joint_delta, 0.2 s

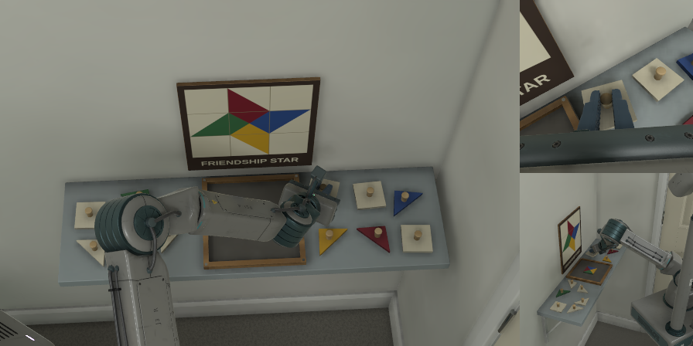R joints -55 59 -56 110 -39 -37 -106, 699 145 57, 77 15 -62, 19 -98 0, 14. Torso joints 490. Camera -99 -293 1641, 40 31 -86, 61 -79 0

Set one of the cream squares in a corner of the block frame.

R472490501522485442458493
